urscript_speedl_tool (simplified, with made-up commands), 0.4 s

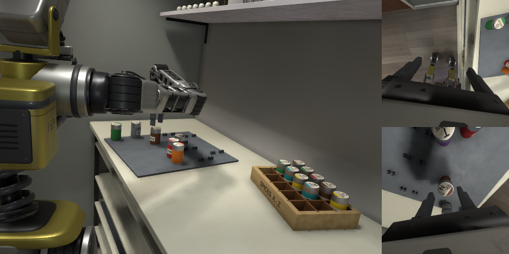R -113 333 1208, 0 100 0, -39 0 -92, 55. L -459 173 1035, 0 100 0, 99 0 14, 110. Base. Camera 444, 3 27 96, 100 -10 0

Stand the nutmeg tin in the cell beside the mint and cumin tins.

right: speedl(in_tool([-0.003, 0.001, 0.008, 0.00, 0.00, 0.00]), a=5)
right: rq_move(128)
left: speedl(in_tool([0.000, 0.000, 0.000, 0.00, 0.00, 0.00]), a=5)
left: rq_move(0)
set_base([0.000, 0.000, 0.000])
